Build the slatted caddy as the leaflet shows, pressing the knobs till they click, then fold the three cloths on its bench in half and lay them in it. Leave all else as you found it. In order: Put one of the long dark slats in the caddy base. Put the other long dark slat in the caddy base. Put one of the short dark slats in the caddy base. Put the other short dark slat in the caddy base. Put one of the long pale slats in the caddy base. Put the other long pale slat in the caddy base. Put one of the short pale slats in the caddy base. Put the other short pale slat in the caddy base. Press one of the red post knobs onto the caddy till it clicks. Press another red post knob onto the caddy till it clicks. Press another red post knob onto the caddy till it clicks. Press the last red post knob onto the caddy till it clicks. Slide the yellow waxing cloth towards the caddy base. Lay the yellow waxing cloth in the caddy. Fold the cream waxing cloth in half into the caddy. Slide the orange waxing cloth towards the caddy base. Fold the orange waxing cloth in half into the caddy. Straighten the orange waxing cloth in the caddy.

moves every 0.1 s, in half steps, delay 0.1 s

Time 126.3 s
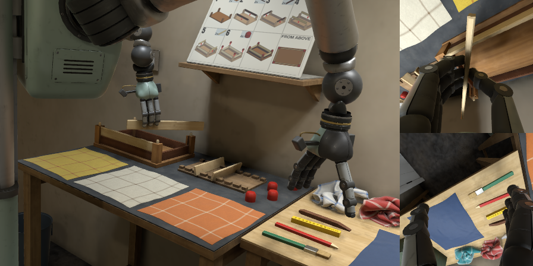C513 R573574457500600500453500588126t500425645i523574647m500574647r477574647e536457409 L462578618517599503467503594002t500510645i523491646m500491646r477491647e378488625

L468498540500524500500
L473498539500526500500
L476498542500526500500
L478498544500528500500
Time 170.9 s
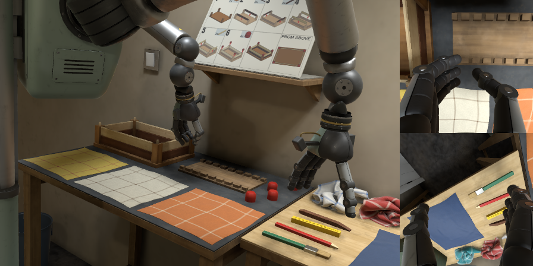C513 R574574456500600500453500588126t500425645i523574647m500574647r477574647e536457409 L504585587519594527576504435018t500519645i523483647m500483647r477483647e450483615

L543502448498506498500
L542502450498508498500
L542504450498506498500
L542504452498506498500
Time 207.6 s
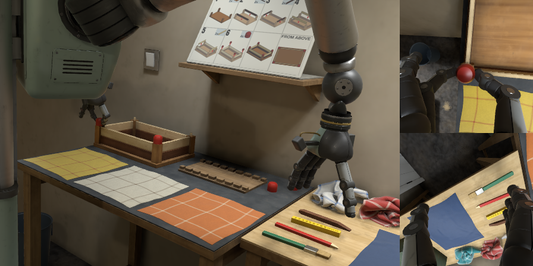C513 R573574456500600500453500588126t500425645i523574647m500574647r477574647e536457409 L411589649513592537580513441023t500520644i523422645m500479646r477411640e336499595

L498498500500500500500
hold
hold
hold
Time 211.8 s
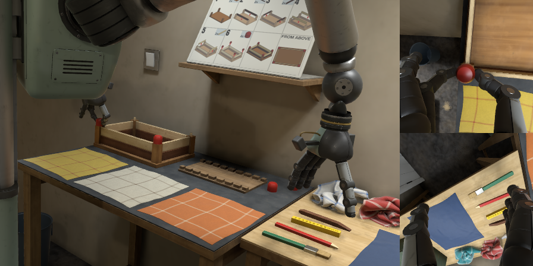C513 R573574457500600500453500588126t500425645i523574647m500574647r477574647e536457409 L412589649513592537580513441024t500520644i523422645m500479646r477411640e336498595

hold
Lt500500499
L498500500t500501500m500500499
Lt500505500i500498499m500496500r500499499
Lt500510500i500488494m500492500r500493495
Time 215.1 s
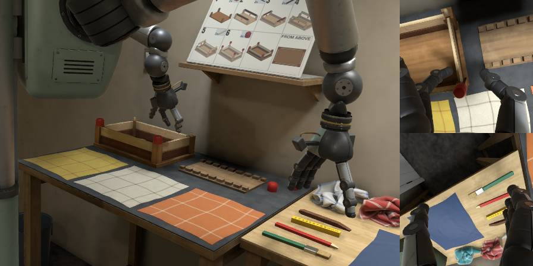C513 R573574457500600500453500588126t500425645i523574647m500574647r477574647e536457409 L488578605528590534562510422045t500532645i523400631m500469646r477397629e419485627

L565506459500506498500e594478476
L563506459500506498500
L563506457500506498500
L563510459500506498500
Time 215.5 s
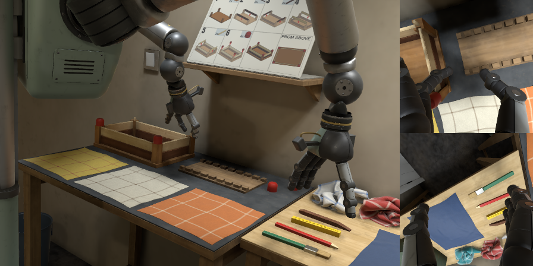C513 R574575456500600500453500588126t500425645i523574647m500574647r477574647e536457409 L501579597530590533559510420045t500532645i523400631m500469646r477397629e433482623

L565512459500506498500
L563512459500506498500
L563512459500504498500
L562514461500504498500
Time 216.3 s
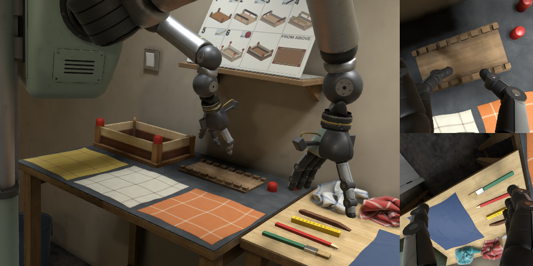C513 R574574456500600500453500588126t500425645i523574647m500574647r477574647e536457409 L530586579535589531552509415045t500532645i523400631m500469646r477397629e461487607

L563514465500504498500
L562516469500504498500
L564518470e539528454
L566518472500502498500e536534451
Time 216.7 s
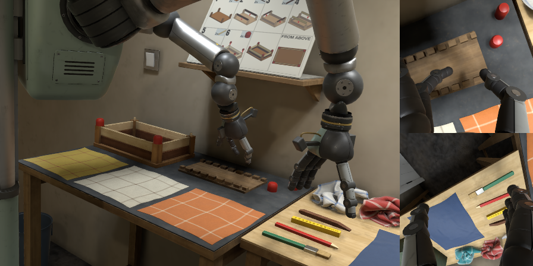C513 R574575456500600500453500588126t500425645i523574647m500574647r477574647e535457408 L547590570536588530550509414045t500532645i523400631m500469646r477397629e473492594

L563520473500502498500
L561520477500504498500
L556518480
L542514485
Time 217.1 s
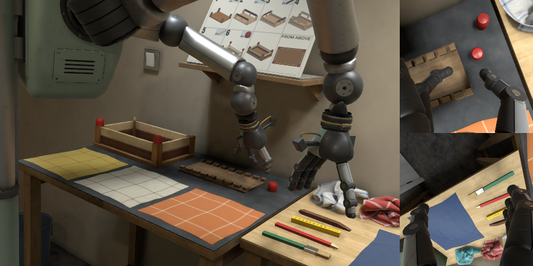C513 R574575456500600500453500588126t500425645i523574647m500574647r477574647e536457409 L561595565537588530548510413045t500532645i523400631m500469646r477397629e480498583

L527508490
L511502496
L500500500
hold
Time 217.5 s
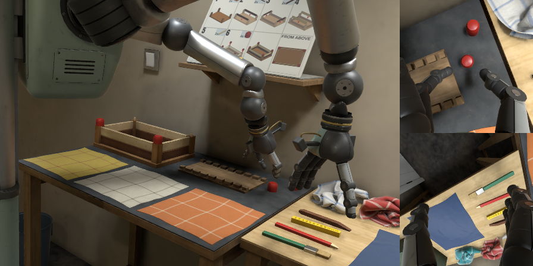C513 R574575456500600500453500588126t500425645i523574647m500574647r477574647e536457409 L565597564537588530548509413045t500532645i523400631m500469646r477397629e482499578

hold
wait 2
L496498501
L495498503
L495498503
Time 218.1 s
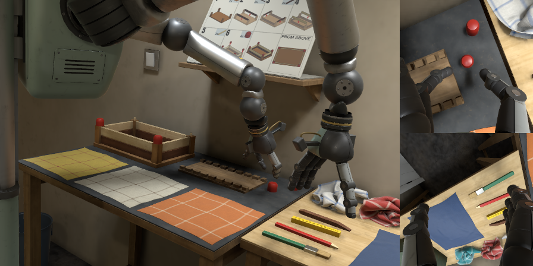C513 R574575456500600500453500588126t500425645i523574647m500574647r477574647e536457409 L565597564537588530548509413045t500532645i523400631m500469646r477397629e482499579

hold
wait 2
L500502502
L503504505
L503506505
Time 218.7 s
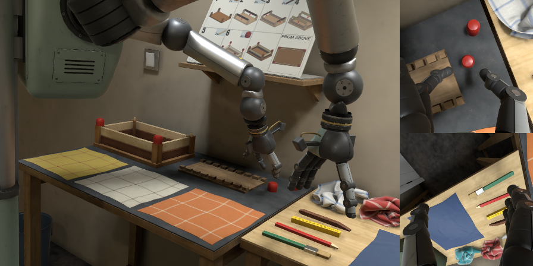C513 R574575456500600500453500588126t500425645i523574647m500574647r477574647e536457409 L565597564537588530548509413045t500532645i523400631m500469646r477397629e482500578

L503506503498502500500
L503506503
L505506505
L503506505500500498500
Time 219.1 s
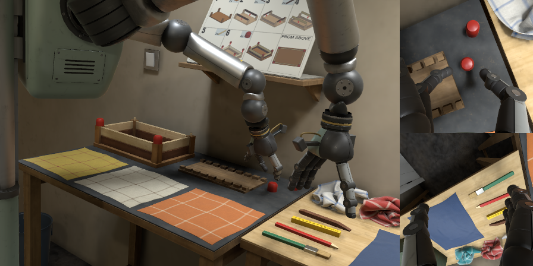C513 R574575456500600500453500588126t500425645i523574647m500574647r477574647e536457409 L567599565537588529547509412045t500532645i523400631m500469646r477397629e482501578

L503506505
L503506505
L502508502
L501508504
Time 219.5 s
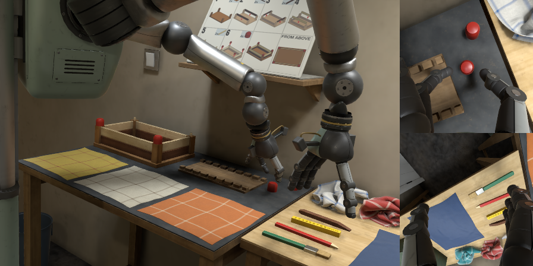C513 R574575456500600500453500588126t500425645i523574647m500574647r477574647e536457409 L568601566538588529547509412045t500532645i523400631m500469646r477397629e483502577

L501508504
L500508502
L498508502
L500508502
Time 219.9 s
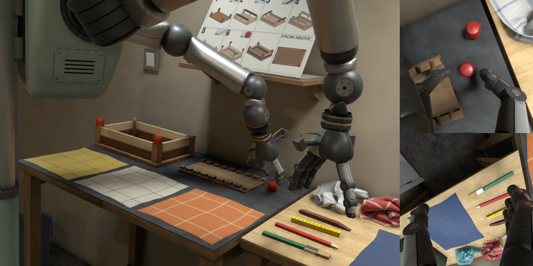C513 R574575456500600500453500588126t500425645i523574647m500574647r477574647e536457409 L569603566538588529547509412045t500532645i523400631m500469646r477397629e483504576

L500508502
L498510502
L497510503
L498508502
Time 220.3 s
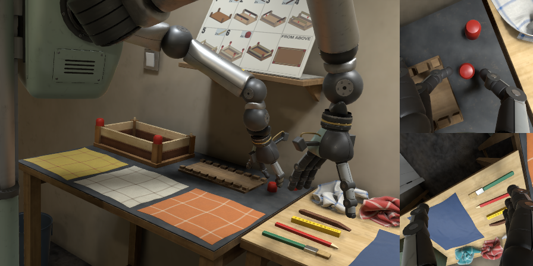C513 R574575456500600500453500588126t500425645i523574647m500574647r477574647e536457409 L569605567538588529547509412045t500532645i523400631m500469646r477397629e483505575

L498508502
L498510502
L498510502
L498508502
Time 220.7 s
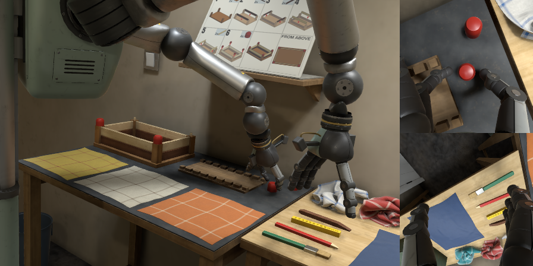C513 R574575456500600500453500588126t500425645i523574647m500574647r477574647e536457409 L570608567538588529547508412045t500532645i523400631m500469646r477397629e483507574

L498508502
L496508501
hold
hold
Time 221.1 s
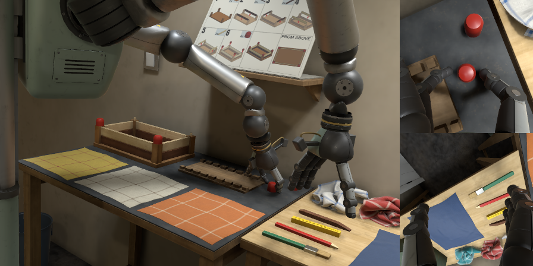C513 R574575456500600500453500588126t500425645i523574647m500574647r477574647e536457409 L570610567538588529547509412045t500532645i523400631m500469646r477397629e483508573

hold
Lt500496500i500498498m500503501
Lt500494500m500504501
Lm500505500
Lt500494500m500506500
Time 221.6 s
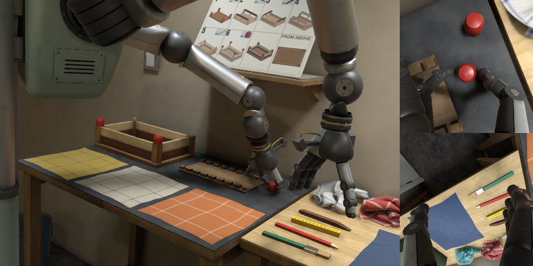C513 R574575456500600500453500588126t500425645i523574647m500574647r477574647e536457409 L570610567538588529547509412039t500529645i523400632m500472647r477397629e483508573

Lt500494500m500506500
Lt500494500m500505500
Lt500494500m500506500
Lt500494498m500510497r500501501
Lt500482492i500500499m500529487r500505504
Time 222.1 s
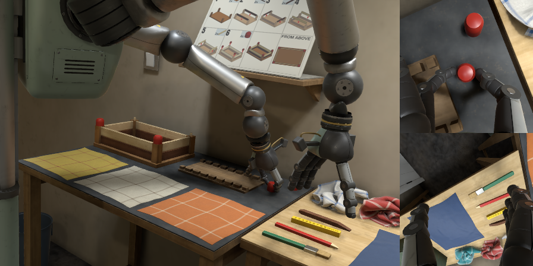C513 R574575456500600500453500588126t500425645i523574647m500574647r477574647e536457409 L570610567538588529547509412028t500523646i523401632m500477647r477397629e483508573

Lt500471485i500503502m500544474r500506505
Lt500468483i500506504m500546471r500506505
Li500505504r500506505
Li500503502r500506505
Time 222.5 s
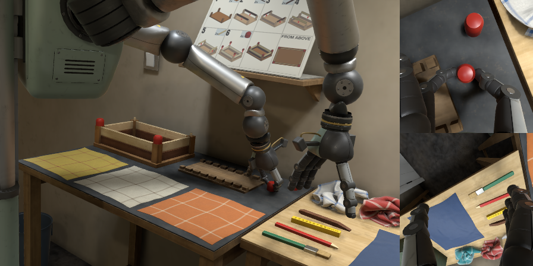C513 R574575456500600500453500588126t500425645i523574647m500574647r477574647e536457409 L570610567538588529547509412024t500521644i523408638m500479646r477403634e483508573

Li500501501m500546471r500507505
Lr500507505
Li500502501r500504503
Li500501501r500504503
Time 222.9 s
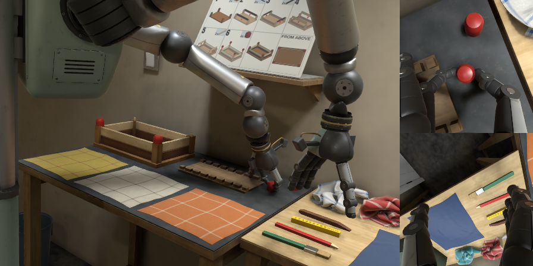C513 R574575456500600500453500588126t500425645i523574647m500574647r477574647e536457409 L570610567538588529547509412024t500521644i523410639m500478646r477410640e483508573

Li500501501r500502501
Li500502501r500500499
Li500501500r500499499
Lr500502501
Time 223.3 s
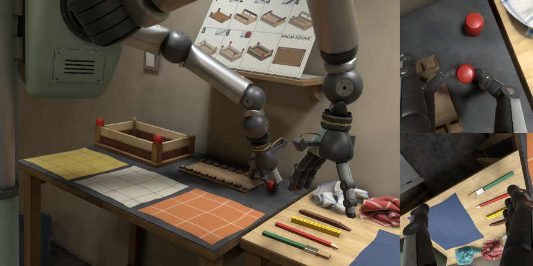C513 R574575456500600500453500588126t500425645i523574647m500574647r477574647e536457409 L570610567538588529547509412024t500521644i523411640m500478646r477413641e483508573

Lt500470485r500506503
hold
L495488497
L488470491r500504502
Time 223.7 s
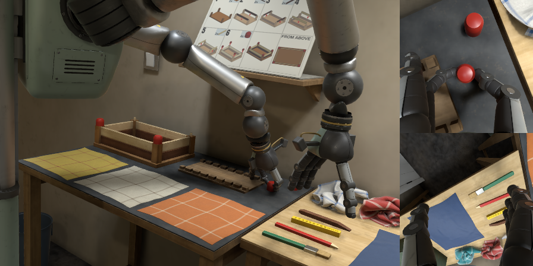C513 R574575456500600500453500588126t500425645i523574647m500574647r477574647e536457409 L569610567538588529547509412024t500521644i523417644m500478646r477417643e483508573

L481454485r500504502
L475444482
L466446486
L454454496500496500500
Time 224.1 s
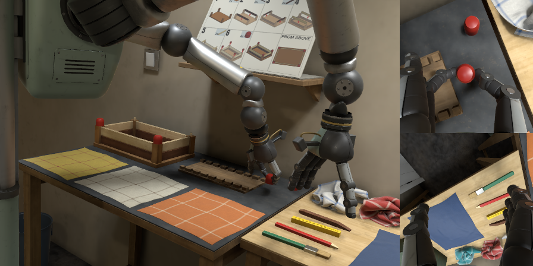C513 R574575456500600500453500588126t500425645i523574647m500574647r477574647e536457409 L567602564538588529547508412024t500521644i523417644m500478646r477421645e482502577

L441462505500494500500
L431468515500496500500
L421472523500496500500
L415474530500494502500
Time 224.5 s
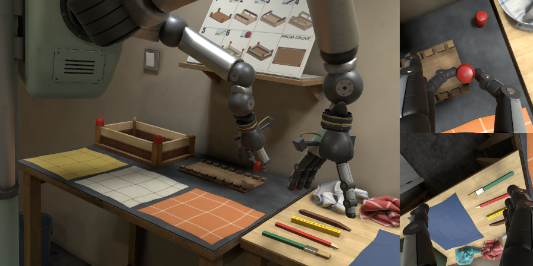C513 R574575456500600500453500588126t500425645i523574647m500574647r477574647e536457409 L553592565538587530550508414024t500521644i523417644m500478646r477421645e476495591

L414476536
L415478540500496500500
L420480543500494500500
L426480545
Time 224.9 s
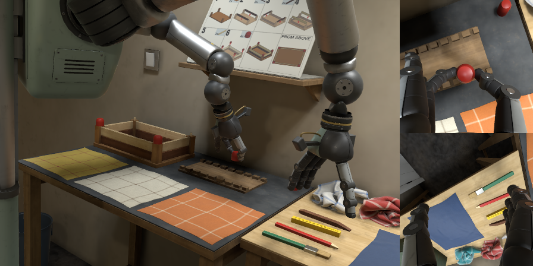C513 R574575456500600500453500588126t500425645i523574647m500574647r477574647e536457409 L537588572537587531552508415024t500521644i523417644m500478646r477421645e468492601

L432482546500496502500
L436484545500496502500
L438482545502496500500
L436482547502496500500
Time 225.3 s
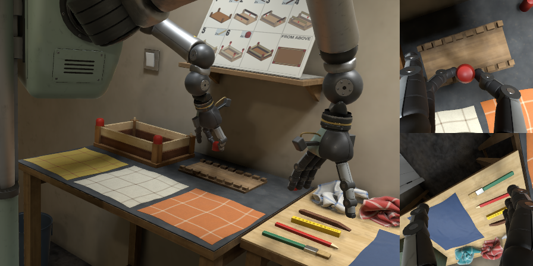C513 R574575456500600500453500588126t500425645i523574647m500574647r477574647e536457409 L520584583535588533555508417024t500521644i523417644m500478646r477421645e452488614

L436484547500496500500
L436484547500496500500
L436484547500496502500
L436486547500494502500e430488527
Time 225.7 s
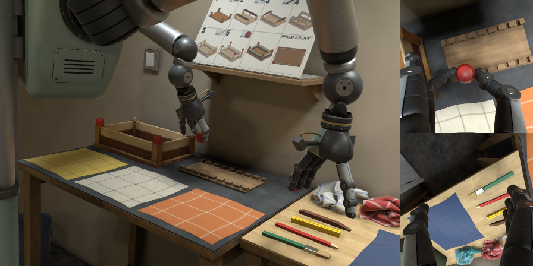C513 R573574456500600500453500588126t500425645i523574647m500574647r477574647e536457409 L506580594535587534558509419024t500521644i523417644m500478646r477421645e437486622

L434488548
L436488547500496500500
L436490549500496500500
L436492547500496500500
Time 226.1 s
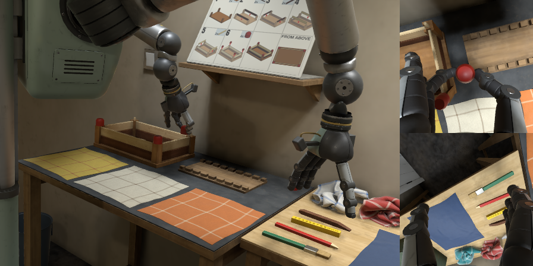C513 R574574456500600500453500588126t500425645i523574647m500574647r477574647e536457409 L492577605533588535561509421024t500521644i523417644m500478646r477421645e417485627

L438494547500496500500
L440496548502494500500
L444498549502494500500
L448500550500492500500
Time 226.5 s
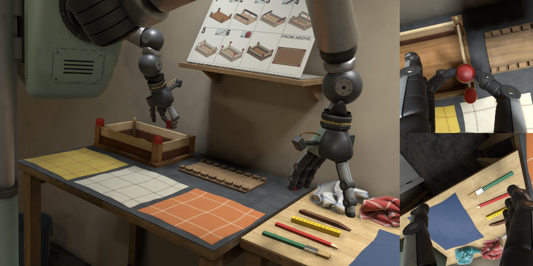C513 R573574457500600500453500588126t500425645i523574647m500574647r477574647e536457409 L479577616532587537563509423024t500521644i523417644m500478646r477421645e397487628

L448500556500492500500
L452500559500492500500
L453500563500492500500
L456500566500492500500
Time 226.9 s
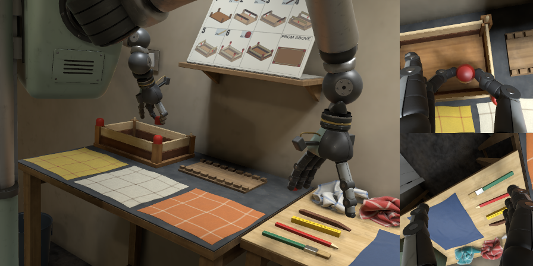C513 R573574457500600500453500588126t500425645i523574647m500574647r477574647e536457409 L469577627529588538567509427024t500521644i523417644m500478646r477421645e383489626

L460500569502492500500
L464500570502492500500
L463500572500492500500
L463500572500492500500
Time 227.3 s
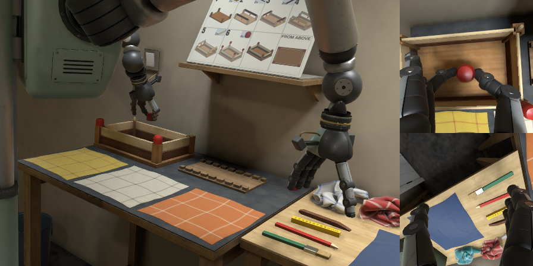C513 R573574457500600500453500588126t500425645i523574647m500574647r477574647e536457409 L460577644526588540572510431024t500521644i523417644m500478646r477421645e368491621

L465500572502490498500
L466502570502490498500
L466502570502492500500
L466502568500492500500
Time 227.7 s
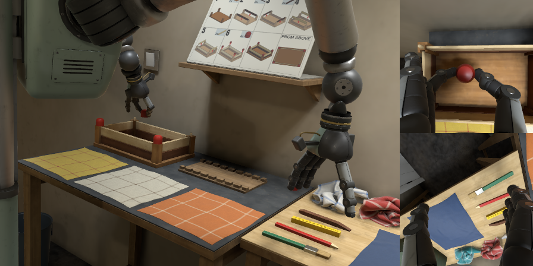C513 R573574457500600500453500588126t500425645i523574647m500574647r477574647e536457409 L453578659524587542576510436024t500521644i523417644m500478646r477421645e364491619

L464504568500494500500e495506495
L465508566e495506495
L467514562e500504500
L471518557
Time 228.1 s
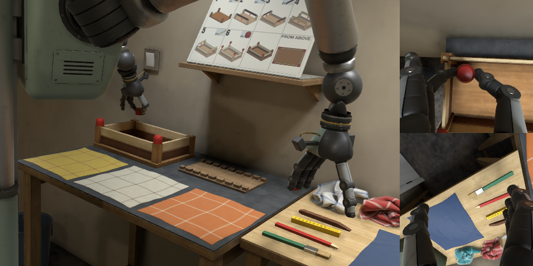C513 R573574457500600500453500588126t500425645i523574647m500574647r477574647e536457409 L445580674522587543579510439024t500521644i523417644m500478646r477421645e363492618

L475518546
L482512535
L489506520
L495500505
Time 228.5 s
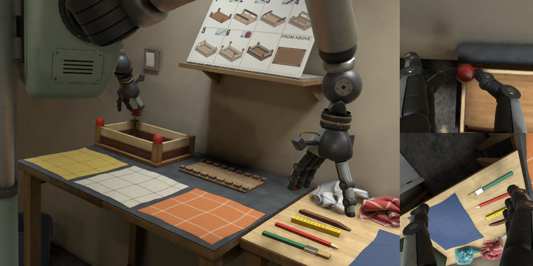C513 R573574457500600500453500588126t500425645i523574647m500574647r477574647e536457409 L440584686522587543579510439024t500521644i523417644m500478646r477421645e364492619

hold
L498496498
hold
hold
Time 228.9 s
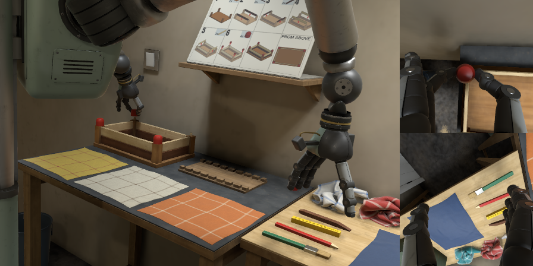C513 R573574457500600500453500588126t500425645i523574647m500574647r477574647e536457409 L440584687522587543579510439024t500521644i523417644m500478646r477421645e364492619

hold
L501498496
hold
L501496496
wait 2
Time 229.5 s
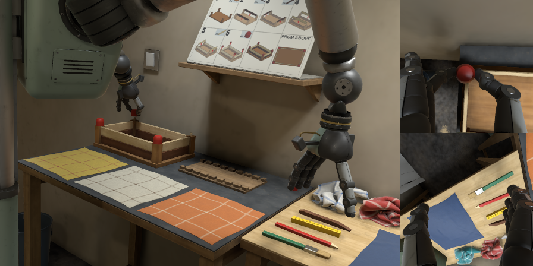C513 R573574457500600500453500588126t500425645i523574647m500574647r477574647e536457409 L440584686522587543579510439024t500521644i523417644m500478646r477421645e364492619

L498498498
L498502498
L500504498
L500504498498500500500
L500504498
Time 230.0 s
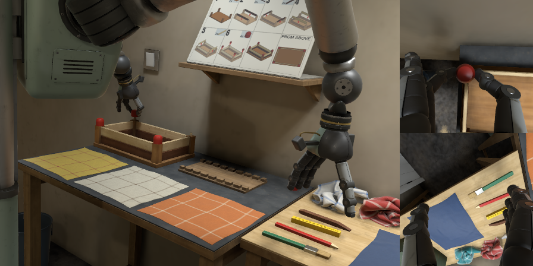C513 R573574457500600500453500588126t500425645i523574647m500574647r477574647e536457409 L440585686522587543579510439024t500521644i523417644m500478646r477421645e364492619

L498506498
L498506498
L498504498
L498504498
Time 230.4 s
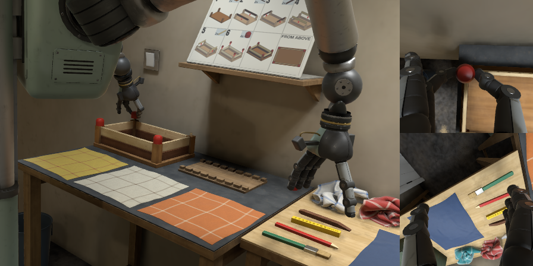C513 R573574457500600500453500588126t500425645i523574647m500574647r477574647e536457409 L440587686522588542579509439024t500521644i523417644m500478646r477421645e365492619

L498506498
L498506498
L500506498
L500506498
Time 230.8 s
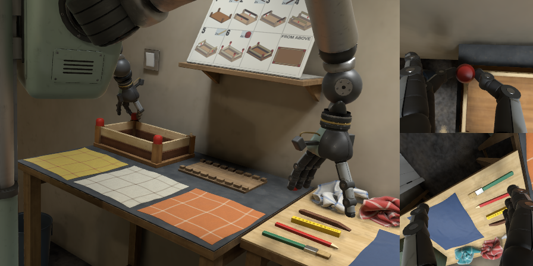C513 R573574457500600500453500588126t500425645i523574647m500574647r477574647e536457409 L440588686522588542579510439024t500521644i523417644m500478646r477421645e366492620

L498506498
L498508498
L498508498498500502500
L498498500500500500500
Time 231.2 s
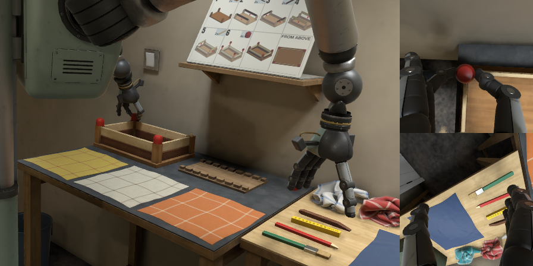C513 R573574456500600500453500588126t500425645i523574647m500574647r477574647e536457409 L440589686523587543579510439024t500520644i523417644m500478646r477421645e366492620

L498498500500500500500
hold
hold
hold
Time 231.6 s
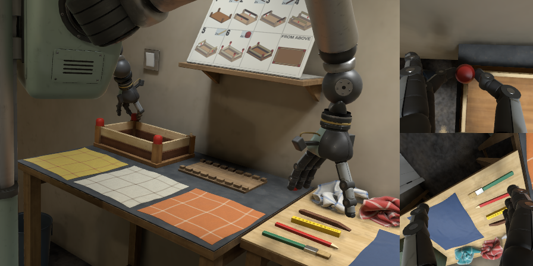C513 R573574457500600500453500588126t500425645i523574647m500574647r477574647e536457409 L440589686522588543579510439024t500520644i523417644m500478646r477421645e366492620

hold
L498500498
L498502498
hold
L498504498
hold
L498506498
L498508498
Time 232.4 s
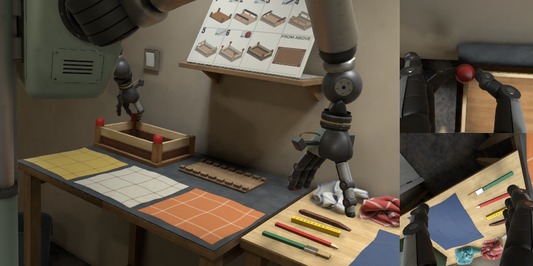C513 R573574456500600500453500588126t500425645i523574647m500574647r477574647e536457409 L440589686522587543579510439024t500520644i523417644m500478646r477421645e366492620

L498508498498500502500
L498510498
hold
L498512498
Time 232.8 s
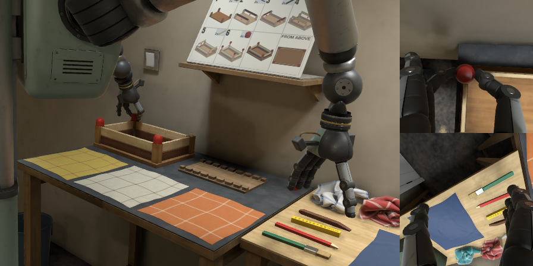C513 R573574456500600500453500588126t500425645i523574647m500574647r477574647e536457409 L440589686522588543579510439024t500520644i523417644m500478646r477421645e367492620

hold
L497514497
hold
L498514498
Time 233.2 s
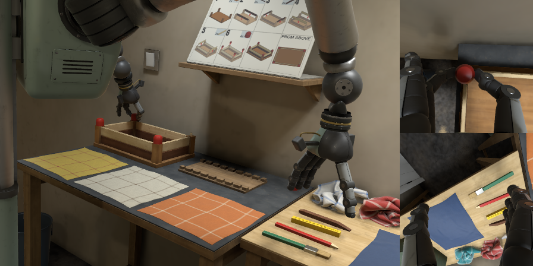C513 R573574456500600500453500588126t500425645i523574647m500574647r477574647e536457409 L440589686522588543579510439023t500520643i523417644m500478645r477421645e367492620

L498514498
hold
L498514498
hold
Lt500472487r500501500
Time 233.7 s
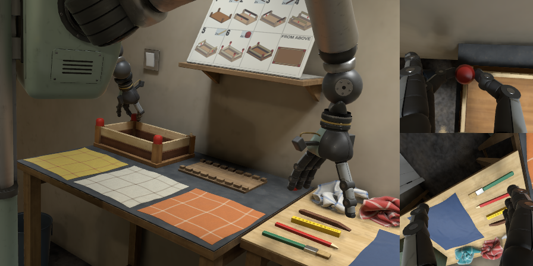C513 R573574456500600500453500588126t500425645i523574647m500574647r477574647e536457409 L440590686522588543579510440023t500519643i523417644m500479645r477421645e367492620

hold
hold
L497510497
L497506497
L498504498
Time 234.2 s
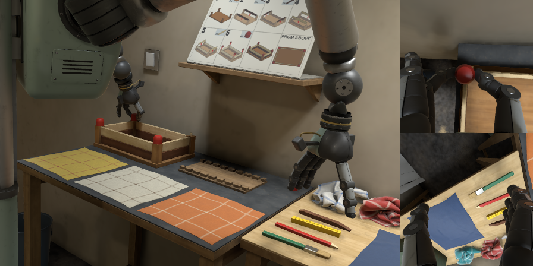C513 R573574456500600500453500588126t500425645i523574647m500574647r477574647e536457409 L440590686522588543579509439023t500519643i523417644m500479646r477423645e367492620

L498502498
L498498498
L498498498
L498498498
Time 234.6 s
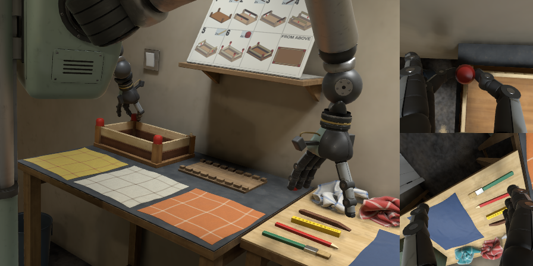C513 R573574457500600500453500588126t500425645i523574647m500574647r477574647e536457409 L440590686522588542579509439023t500520644i523417644m500479646r477423645e367492620

hold
hold
hold
hold
L498496498
L498494498
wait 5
Lt500484494i500497498m500526489
L499498496t500499500i500499500m500501500
Lt500501500m500499500
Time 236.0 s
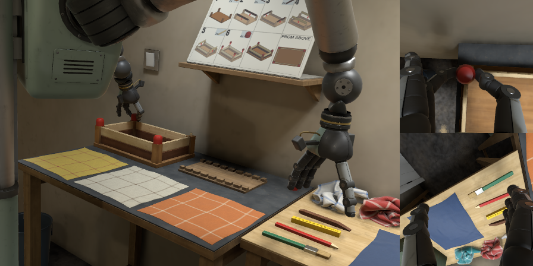C513 R573574457500600500453500588126t500425645i523574647m500574647r477574647e536457409 L440589687522588542579510439024t500521644i523417644m500479646r477423645e367492620

L498498498
Lt500501500
Lt500501500m500501500r500498499
Lt500506500i500496497m500496500r500494497
Lt500510500i500489493m500492500r500485492
